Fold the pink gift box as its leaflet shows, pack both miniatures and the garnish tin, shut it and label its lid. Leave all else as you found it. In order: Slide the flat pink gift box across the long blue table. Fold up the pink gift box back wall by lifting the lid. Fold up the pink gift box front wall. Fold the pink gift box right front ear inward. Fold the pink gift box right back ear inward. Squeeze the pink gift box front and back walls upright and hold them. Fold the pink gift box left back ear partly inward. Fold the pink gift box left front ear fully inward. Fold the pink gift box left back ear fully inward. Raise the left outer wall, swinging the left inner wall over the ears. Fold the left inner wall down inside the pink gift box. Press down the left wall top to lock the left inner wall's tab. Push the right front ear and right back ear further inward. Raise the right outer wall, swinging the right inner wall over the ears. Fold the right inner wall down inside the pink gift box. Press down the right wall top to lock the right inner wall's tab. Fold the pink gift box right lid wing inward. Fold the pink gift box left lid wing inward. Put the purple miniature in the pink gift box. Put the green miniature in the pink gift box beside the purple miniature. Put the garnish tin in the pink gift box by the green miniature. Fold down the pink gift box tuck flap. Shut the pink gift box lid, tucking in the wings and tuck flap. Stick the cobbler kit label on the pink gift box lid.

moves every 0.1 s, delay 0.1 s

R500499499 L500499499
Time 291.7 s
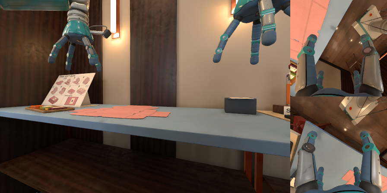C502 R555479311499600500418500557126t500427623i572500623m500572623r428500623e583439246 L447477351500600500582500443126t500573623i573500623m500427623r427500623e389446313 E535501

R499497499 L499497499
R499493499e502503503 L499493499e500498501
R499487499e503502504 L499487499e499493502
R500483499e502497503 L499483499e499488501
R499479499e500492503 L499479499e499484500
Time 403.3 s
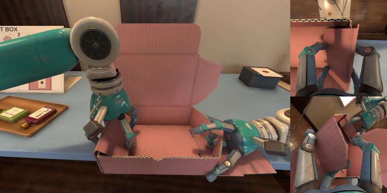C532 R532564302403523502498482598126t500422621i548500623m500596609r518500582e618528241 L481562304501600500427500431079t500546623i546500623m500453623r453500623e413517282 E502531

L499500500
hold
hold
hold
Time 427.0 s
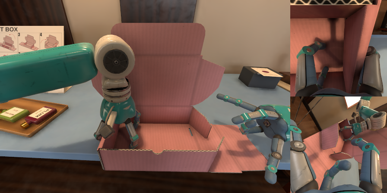C532 R553554304404528502490458590126t500398603i548500623m500598606r517500580e628521236 L482568310495600500427497431081t500547623i548500622m500452623r453500623e418518283 E502531

R517482501525493498500e508492494
R516483500523493499500e507492496 Li496500502
R510489501514496500500 Lr501500501
R503496501505498500500
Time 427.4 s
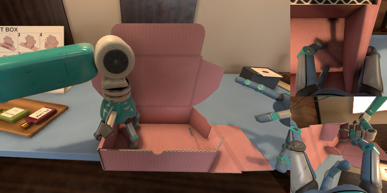C532 R559548304404529503482433572126t500398603i548500623m500598606r517500580e630518234 L482568310495600500427496431079t500547623i548500622m500455623r453500623e418518283 E502531

Lm500502501
R500500500 Li495500503
R500500500 Lm500501501r501500500
Rt500503504i503500501m500497503r495500514
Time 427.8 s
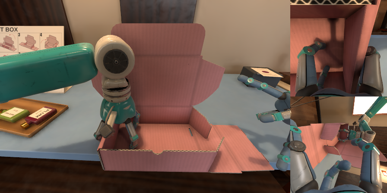C532 R560548304404529502481432571126t500398603i548500623m500598606r517500580e630518234 L482568310495600500427496431078t500547623i548500623m500456623r453500624e418518283 E502531

Rt500512511i511500502m500489509r472500539 Li495500502m500500501
Rt500522517i519500501m500480514r439500547 Lm500499500
Rt500525516i520500499m500478514r419500531
Rt500519511i514500499m500483510
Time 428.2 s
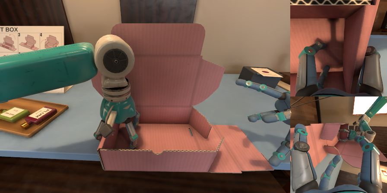C532 R560548304404529502481432571126t500417618i565500625m500582618r471500627e630518234 L482568310495600500427496431078t500547623i548500623m500456624r454500624e418518283 E502531

Rt500510505i508500499m500490505r457500496 Li494500501m500498499r500500499
Ri503500499r480500495 Lm500498500
Lm500497500
R497500501 Lm500498500
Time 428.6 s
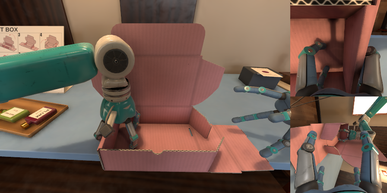C532 R560548304404529502481432571126t500427623i573500624m500573623r430500624e630518234 L482568309495600499427496431079t500547623i547500623m500455623r454500623e418518283 E502531

R481505504 L497509500
R464510507 L498510500
R458512506 Lm500498500
R460512503 Li494500502
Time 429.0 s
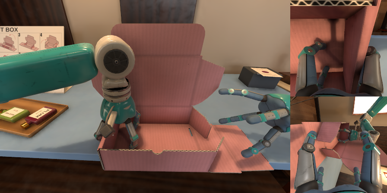C532 R547551306404529502481432571126t500427623i573500623m500573623r428500623e625523239 L482568309495600499427496431080t500547623i547500623m500454623r453500623e418518283 E502531

R463508501
R463504499e488507511 Lt500499500
R463501499
R463499499 Lm500498501r500500501
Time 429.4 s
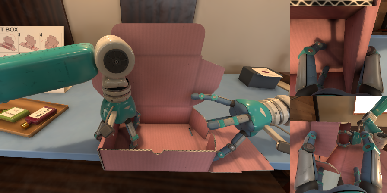C532 R531554306404529502481432571126t500427623i573500623m500573623r427500623e619527243 L482568309495600499427496431079t500547623i547500623m500454623r453500623e418518283 E502531

R462499499
R465499499
R494499500r502500501
R527498500t500501500 Lm500497500r501500500
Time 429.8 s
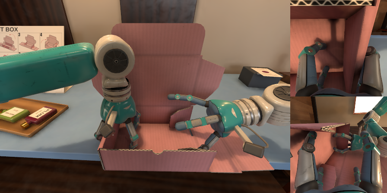C532 R519554305404529502481432571126t500427623i573500623m500573623r427500623e614529247 L482568309496600500427496432079t500546623i547500623m500454623r452500623e418518283 E502531

R543498500
R544497500
R542494500t500499500r499500500e519487488 L497510501r501500500
R539491499
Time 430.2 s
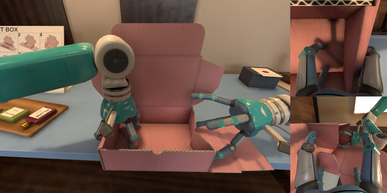C532 R536553305404529502481432571126t500428623i573500623m500573623r428500624e620527241 L482568309495600499427496432079t500546623i547500623m500454623r453500623e418518283 E502531

R524493500
Lr502500500
hold
hold
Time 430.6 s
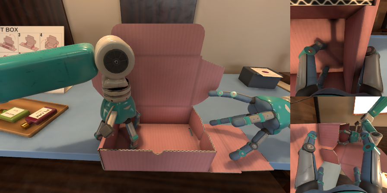C532 R545551305404529502481432571126t500427623i573500623m500573623r427500623e625523238 L482568310495600499427496432079t500546623i547500623m500453623r454500623e418518283 E502531

hold
R490481500499500490500
R478463499499500480500
R468463500500500477500 Lm500497501
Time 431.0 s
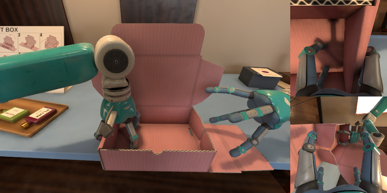C532 R542546304408538502475435572126t500427623i573500623m500573623r427500623e627520240 L482568310495600499427496432080t500546623i547500623m500453623r454500623e418518283 E502531

R461475500500501478500
R457489500499501480500 Lr500500499
R458503500499501483500
R471517500499500489500
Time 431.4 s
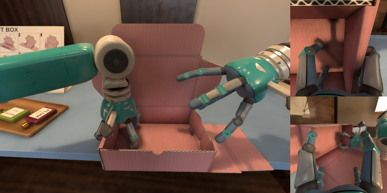C532 R525538304424565502456446572126t500427623i573500623m500573623r427500624e626505258 L482568310495600500427497432079t500546623i547500623m500453623r454500623e418518283 E502531

R486525499500500495500
R496519496 Lm500497500
R500508494 Li495500501r500500501
R500501496
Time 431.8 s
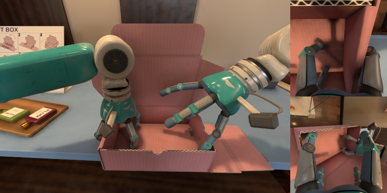C532 R519546302429571502452449572126t500428624i573500623m500573623r427500624e619508264 L482568310496600500427497432080t500546623i547500623m500453623r453500622e418518283 E502531

Lr500500501
R500499500499500500500
hold
Rt500498499
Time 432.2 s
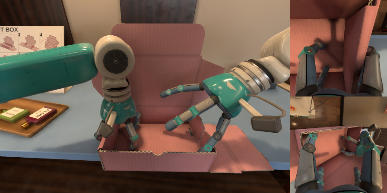C532 R519546302429571502452450572126t500429624i573500623m500573623r427500624e620508264 L482568309495600500427497432080t500546623i547500623m500453623r453500623e418518283 E502531

R501496501t500502499i495500500m500496500r504500500
R504482503500500502500t500511499i488500500m500488500r512500500
R510470504500500505500i488500500 Lr501500500
R526476500500500510500t500510500i489500500m500490499r510500499
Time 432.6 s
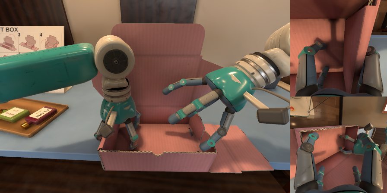C532 R521540302427568502454448572112t500437623i563500623m500563624r437500624e622505263 L482568309495600500427497432080t500546623i547500623m500453623r453500623e418518283 E502531

R542490495500500515500t500507500i489500500m500490499r509500499
R550498491500500518500t500506500i488500500m500489500r510500500 Li494500502
R550501490500500518500t500505500i489500500m500489500r511500500 Lr501500500
R548505489500500515500t500506500i496500500m500495500r505500500
